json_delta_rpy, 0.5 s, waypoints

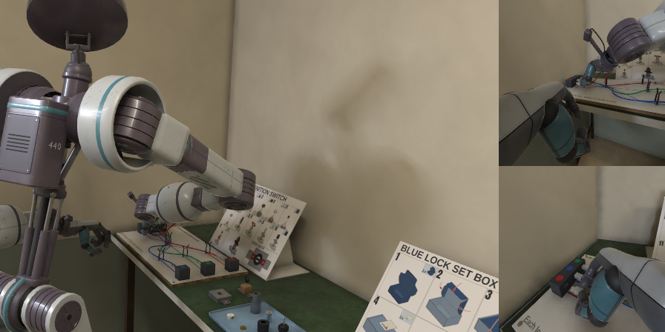R 703 207 830, 25 54 -81, 95 -31 9, 0, tips 23 43 134, 27 71 137, 9 56 78. L 467 249 810, 27 -50 -82, -96 -10 -26, 10, tips 24 -37 134, 26 -79 136, 9 -54 93. Base. Camera -975 -981 1481, 90 41 -17, 42 -91 6

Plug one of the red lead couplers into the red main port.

{"right": {"position": {"x": -1.8, "y": 4.0, "z": 2.7}, "rotation": {"roll": -4.2, "pitch": 1.6, "yaw": -4.7}, "thumb": {"thumb_x": 1.5, "thumb_y": 9.9, "thumb_z": -4.9}, "index": {"index_x": 1.8, "index_y": -10.5, "index_z": -5.8}, "middle": {"middle_x": 0.0, "middle_y": 0.0, "middle_z": 0.1}}, "left": {"thumb": {"thumb_x": -0.6, "thumb_y": -0.1, "thumb_z": -0.4}, "index": {"index_x": -0.5, "index_y": 0.2, "index_z": -0.1}, "middle": {"middle_x": 0.0, "middle_y": 0.0, "middle_z": -0.3}}, "base": {"forward": 0.1, "left": 0.0, "turn_left": 0.0}}
